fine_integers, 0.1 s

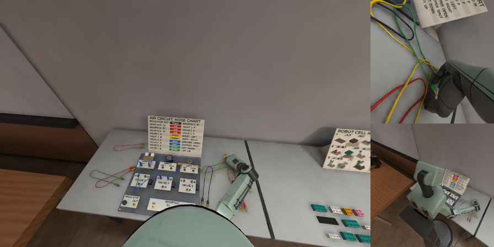R 596 -322 1, 25 -32 -91, 86 51 6, 11, tips 22 35 128, 23 78 130, 8 53 89, -13 48 80. Base. Head 3 44. Camera 112 4 889, 72 4 -70, 5 -100 0
59552,-32241,93,13710,23751,-2220,1134,2209,3489,12805,2327,7789,13039,774,5276,8901,-1331,4789,7998,0,0,0,528,7694

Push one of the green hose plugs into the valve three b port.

59547,-32179,-16,13709,23747,-2218,1153,2226,3480,12833,2367,7786,13051,768,5316,8888,-1334,4830,7953,0,-1,0,531,7701
